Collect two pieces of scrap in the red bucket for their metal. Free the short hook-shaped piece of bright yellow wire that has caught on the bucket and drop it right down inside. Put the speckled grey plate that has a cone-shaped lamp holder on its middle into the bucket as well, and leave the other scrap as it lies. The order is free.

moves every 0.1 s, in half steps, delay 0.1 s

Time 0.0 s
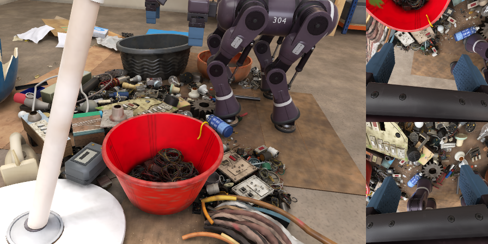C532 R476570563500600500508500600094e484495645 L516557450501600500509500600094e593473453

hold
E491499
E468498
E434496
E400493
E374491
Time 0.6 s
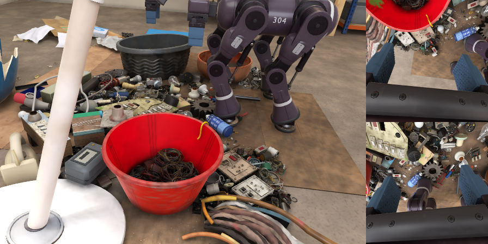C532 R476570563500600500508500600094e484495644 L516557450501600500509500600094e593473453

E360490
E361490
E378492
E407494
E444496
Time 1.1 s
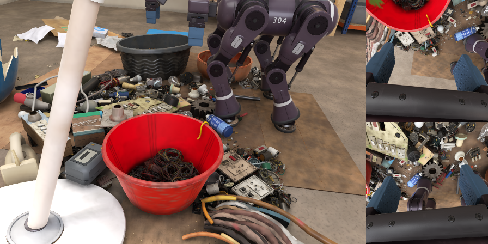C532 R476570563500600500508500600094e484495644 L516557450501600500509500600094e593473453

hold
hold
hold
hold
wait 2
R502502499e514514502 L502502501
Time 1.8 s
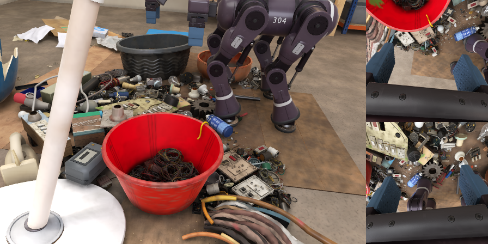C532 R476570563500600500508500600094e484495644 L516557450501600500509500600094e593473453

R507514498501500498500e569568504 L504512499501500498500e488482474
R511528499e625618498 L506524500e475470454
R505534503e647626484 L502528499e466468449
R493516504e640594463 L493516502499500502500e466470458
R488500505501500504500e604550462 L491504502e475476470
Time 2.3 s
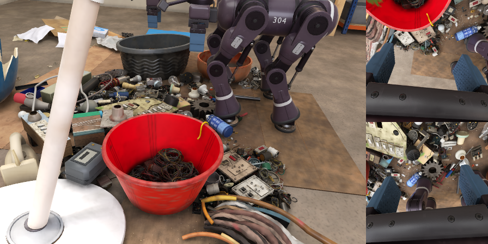C532 R477575562502600499508500600094e504514643 L517561449502600500509500600094e589468446

Re551518479 Le487486486
R498500501 L500500500
hold
hold
L513532506500484500491
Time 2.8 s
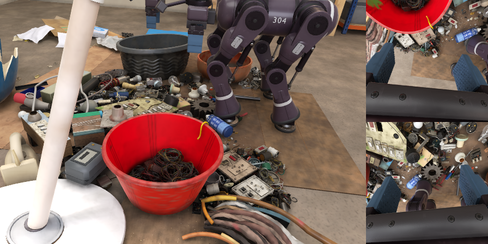C532 R476575563500600500508500600094e518521639 L516561450501600500509500600094e585465442

L525564513502470501483
L535582518502462501500
L533578515499462502474
L533578517500462500500
L531578517500464500488
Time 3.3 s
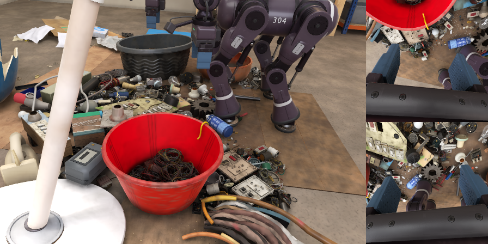C532 R476575563500600500508500600094e518521638 L522576453500600500485500599071e589477452

L531580517500464500500
L533578515500462500491
L531578515500462500500
L531578515498464501492
L531578517499464502500
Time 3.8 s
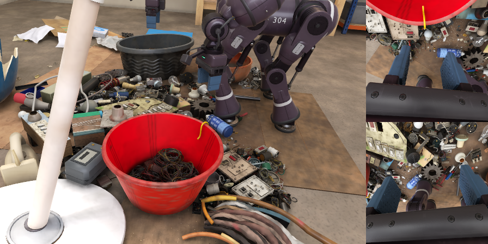C532 R476575563500600500508500600094e518521638 L530596457500600501453499588050e591491467

L529572514500466500500
L519546507500478500500
L507516504
L502500501500498500500
hold
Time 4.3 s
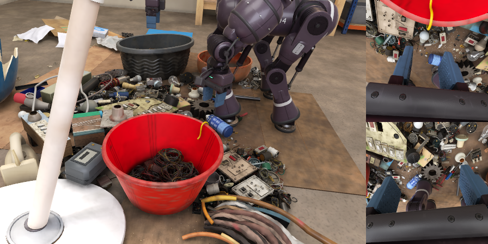C532 R476575563500600500508500600094e518521638 L536611460499600500434499575042e589499477

L500506500
L498536499
L498568501500502500500
L498578501
L498570501498502499497
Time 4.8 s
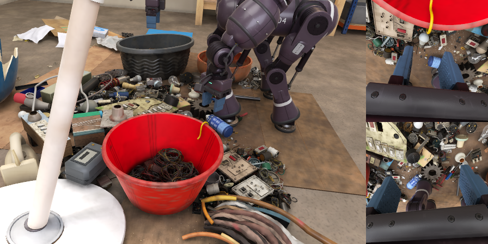C532 R476575563500600500508500600094e518521638 L535618460500600501434499575042e584503478

L498562499
L498560501500500500500
L498552499500500500497
L500542500
L502524499
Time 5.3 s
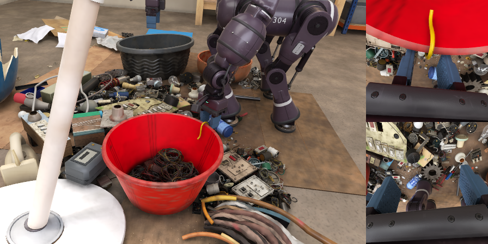C532 R476575563500600500508500600094e518521638 L535634460500600500435499576036e569512480

hold
hold
L498500499500498500464
hold
hold
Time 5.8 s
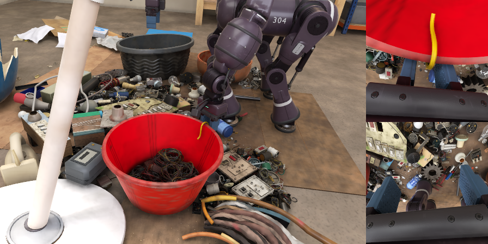C532 R476575563500600500508500600094e518521638 L535638460500600500435500576023e565513481

hold
L498498499
L498482499
L498464499
L497442497
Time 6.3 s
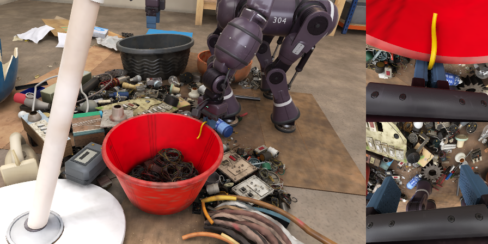C532 R476575563500600500508500600094e518521638 L535637460500600500434500575004e567513481

L490432491
L463438467
L441454449
L451476460
hold
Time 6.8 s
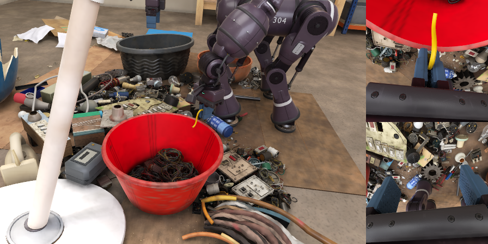C532 R476575563500600500508500600094e518521638 L528622454500600500434500575004e575506475

hold
hold
L471508484
L444516468
L432526461
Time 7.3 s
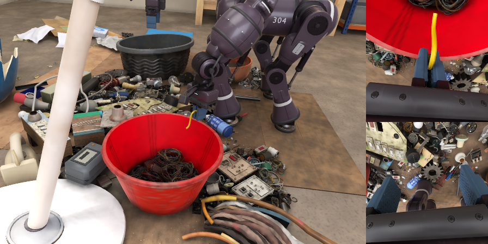C532 R476575563500600500508500600094e518521638 L522622450499600500434500575004e572507473

L443536464
L454544469
L465550476500500500531
L481546485
L489536493
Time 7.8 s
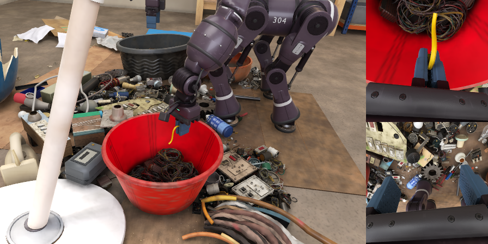C532 R476575563500600500508500600094e518521638 L510633442500600501434499575004e547513473

L501524498
hold
hold
hold
hold
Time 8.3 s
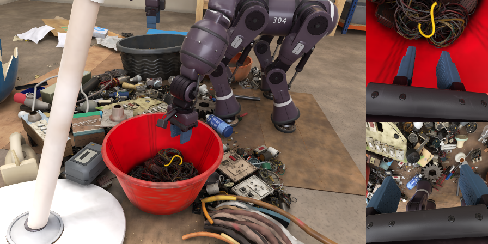C532 R476575563500600500508500600094e518521638 L510637442500600500434500575035e535515476

hold
hold
L495482505500504500514
L489464510499506502500
L488452513499506502500
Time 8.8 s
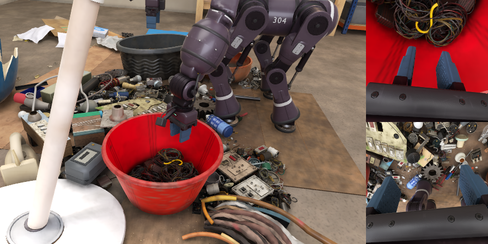C532 R476575563500600500508500600094e518521638 L509635442500600500436500577035e538515475

L485452517500506500526
L477450523500508500500
L468450533499510502511
L453456545499512502500
L439466558499512502507
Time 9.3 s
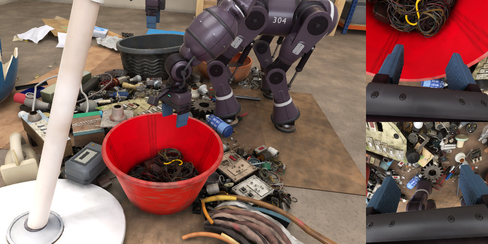C532 R476575563500600500508500600094e518521638 L503622449499600499441500581067e554510470

L425478569499512502500
L421488576499512502506
L420494576499512502500
L423496572499514502507
L425494571498514501500
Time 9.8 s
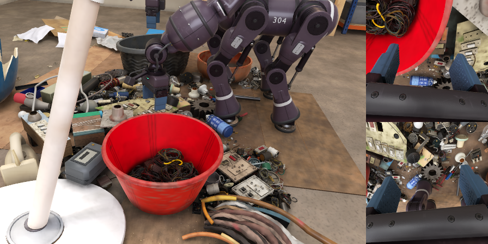C532 R476575563500600500508500600094e518521638 L483618467497600499450499587087e550513473

L425494571498512501507
L424496573499512502500
L428496568499512502500
L453496545
L481498518
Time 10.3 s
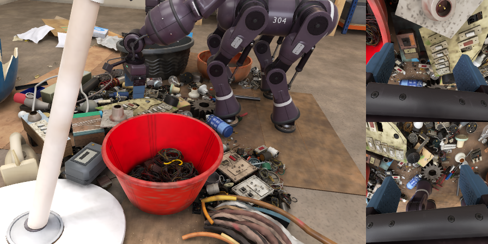C532 R476575563500600500508500600094e518521638 L464616485495600498461500592094e536518481

hold
hold
L473526491494500515496
L447552482488500530491
L437564481487500534500
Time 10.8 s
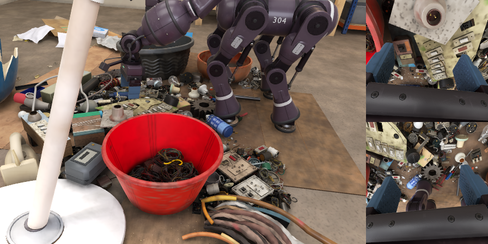C532 R476575563500600500508500600094e518521639 L460620485488599495461500592094e533519484

L445560481488500530482
L462552488491500518500
L477542492
L485534494
L493522496499500502500
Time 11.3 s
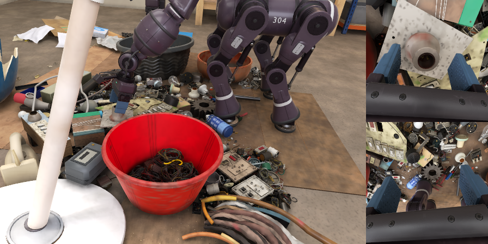C532 R476575563500600500508500600094e518521638 L449634481472595488461500592076e514519494

hold
hold
L498498499500500500460
L500500500500500500460
L500500500500500500460
hold
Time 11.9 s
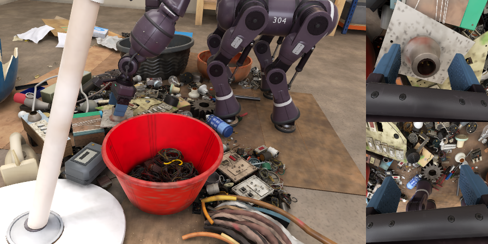C532 R476575563500600500508500600094e518521638 L449636481471595488461499592076e506518497

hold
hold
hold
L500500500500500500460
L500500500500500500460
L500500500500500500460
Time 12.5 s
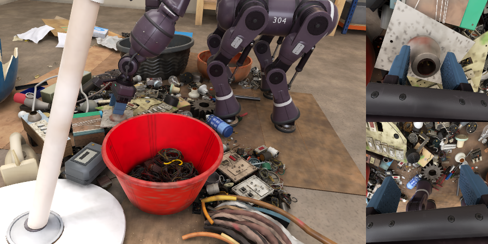C532 R476575563500600500508500600094e518521638 L449636481471595488461500592043e506518497

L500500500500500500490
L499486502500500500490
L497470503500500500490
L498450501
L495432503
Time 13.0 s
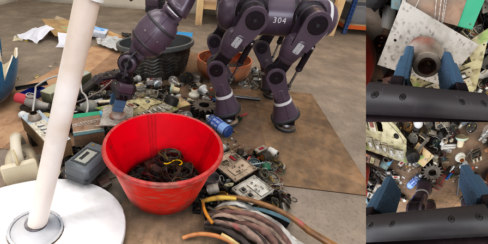C532 R476575563500600500508500600094e518521638 L449633481471595488461500592041e513519494

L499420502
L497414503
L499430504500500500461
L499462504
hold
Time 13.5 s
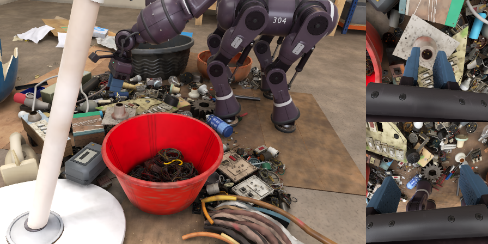C532 R476575563500600500508500600094e518521638 L448613482471595488461500592017e531519485

hold
L516510510501500498540
L531520523501500496540
L540526529502500494540
L534524526503500495540
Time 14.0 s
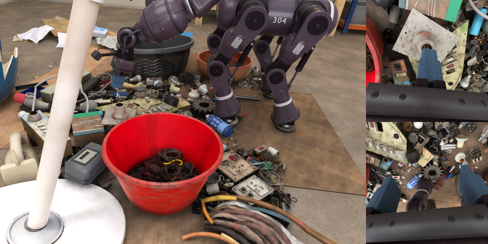C532 R476575563500600500508500600094e518521638 L451614484473595488461500592000e534520486

L523516514501500496540
L509506506500500500540
L499500502500500500540
L500500500500500500540
L500500500500500500529
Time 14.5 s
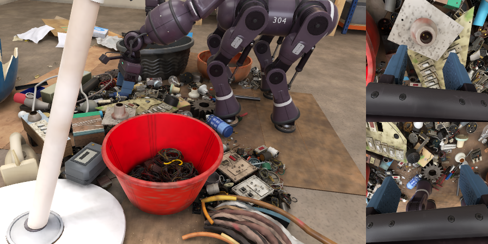C532 R476575563500600500508500600094e518521638 L455617488475596489461500592065e536520488

hold
hold
hold
L493534496499500502495
L486568492499500504489
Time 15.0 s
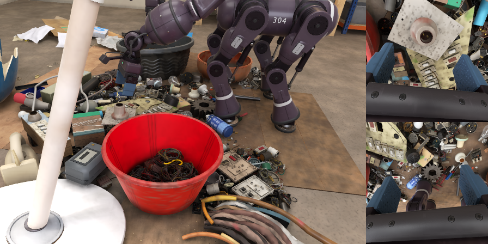C532 R476575563500600500508500600094e518521638 L455618488474596489461500592094e536520488

L482578491499500504500
L484566491499500504489
L485552494
L489544495
L493528496498500499500
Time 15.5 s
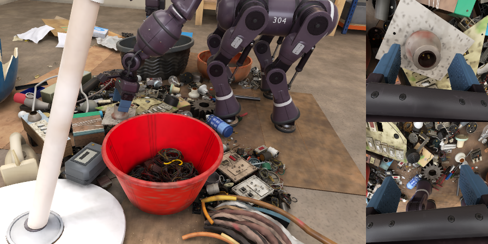C532 R476575563500600500508500600094e518521638 L451635486471595489461499592076e516520496

hold
hold
L502500499500498500460
L500500500500500500460
L500500500500500500460
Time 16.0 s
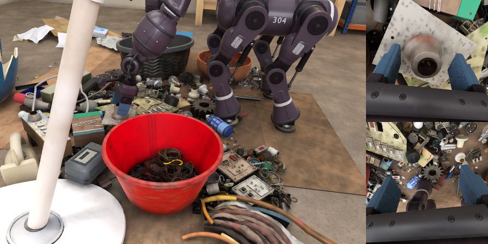C532 R476575563500600500508500600094e518521638 L451637486471595488461500592074e507519500

L500500500500500500460
L500500500500500500460
L500502500500500500490
L501504502500500500490
L501494502502500501490
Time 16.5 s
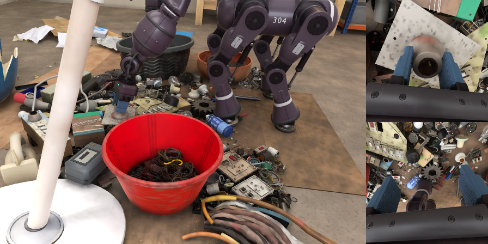C532 R476575563500600500508500600094e518521638 L450637485471595487461501592042e507519500

L502476501
L500454500
L498436499
L501424498
L501414498
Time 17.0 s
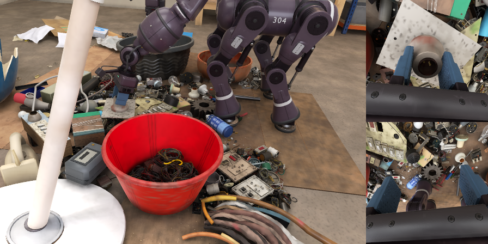C532 R476575563500600500508500600094e518521638 L451627486472595488461500592041e522521494

L500412500
L499438502
L499474502
hold
hold
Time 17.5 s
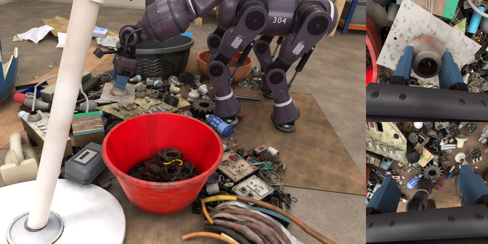C532 R476575563500600500508500600094e518521638 L451612486471595488461500592041e535520487

hold
hold
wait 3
L531500471502484499500e522496487
L561500442504470499500
L582502425505462497500
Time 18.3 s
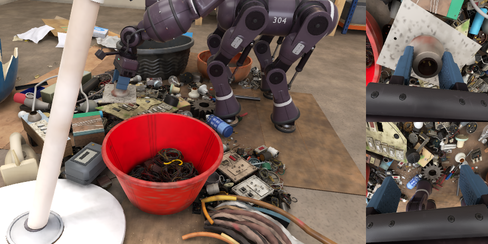C532 R476575563500600500508500600094e518521638 L455612482473595487454499589041e537520486

R500500500 L579500428505462497500
L577500430504460499500
L577500430504460499500
L579500430504462499500
L579500428505462497500
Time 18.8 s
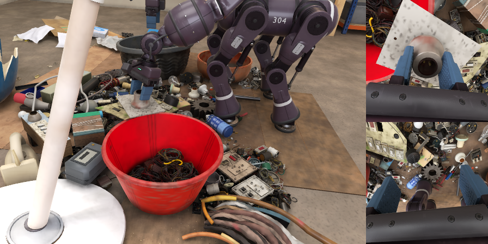C532 R476575563500600500508500600094e518521638 L475612463480596483426497568041e552517483

L579502428505462497500
L577502430504460499500
L579504430504462499500
L576508433505462497500
L563526444503468497500
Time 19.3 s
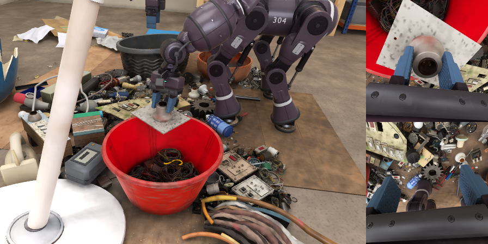C532 R476575563500600500508500600094e518521638 L496613445487597481408495538041e562514481

L544546460502476499500
L523568477502488501500
L509584490
L501578498
L500564500
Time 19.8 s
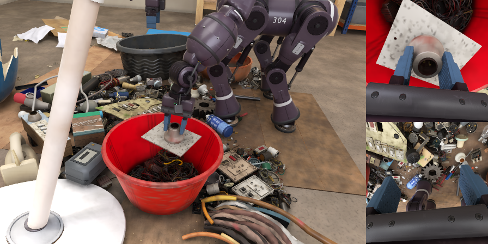C532 R476575563500600500508500600094e518521638 L504629437491598482403495524041e553516480

L500548500
L498538501
L500524500
L500510500498498499500
L502502501
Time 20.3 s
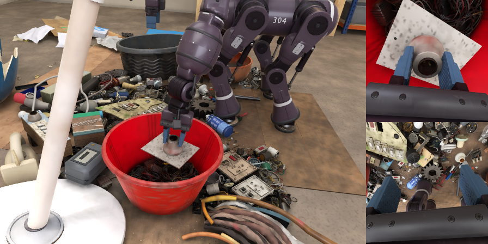C532 R476575563500600500508500600094e518521638 L504639437491598481403495525041e529517480

hold
L500498500500500500525
L500500500
hold
hold
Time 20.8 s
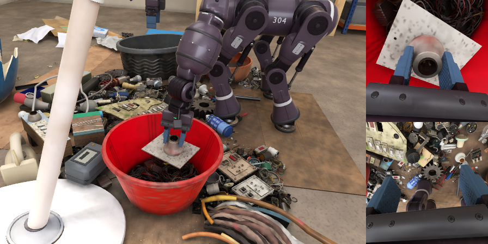C532 R476575563500600500508500600094e518521638 L504639438491598481403496524041e529517481

hold
hold
L500500500502500501512
L501492498
L501478498
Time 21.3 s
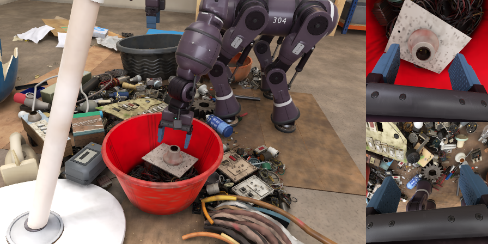C532 R476575563500600500508500600094e518521638 L504639437491598481403495524078e528517480

L504468501e589498491
L501464504500502500506e577494490
L500454506e581490493
L505440512500500500500
L510426515500500500505
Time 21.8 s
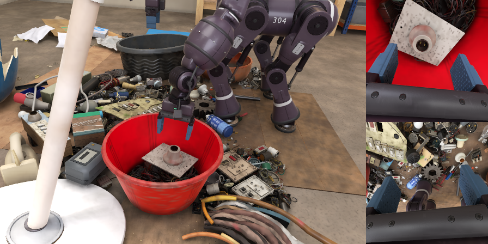C532 R476575563500600500508500600094e518521638 L504629438491598481403495524084e548516479

L509414519500500500500
L511404522500500500505
L511400522
L509414519
L505450512
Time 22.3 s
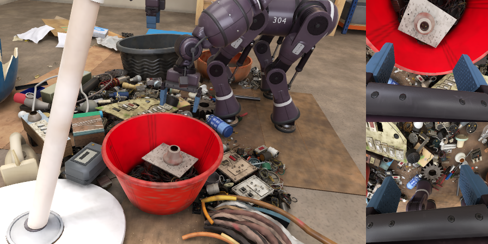C532 R476575563500600500508500600094e518521638 L507606443491598481403496524094e572510480

hold
hold
hold
hold
hold
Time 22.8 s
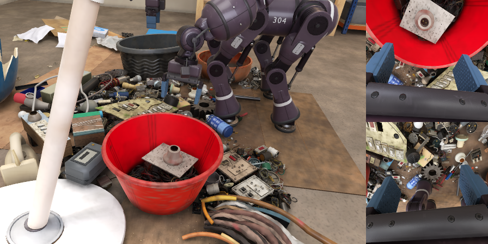C532 R476575563500600500508500600094e518521638 L507602444491598481403496524094e577508480

hold
hold
hold
hold
hold
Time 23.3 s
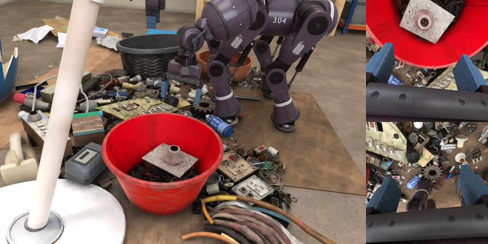C532 R476575563500600500508500600094e518521638 L507602444491598481403496524094e577508480

done
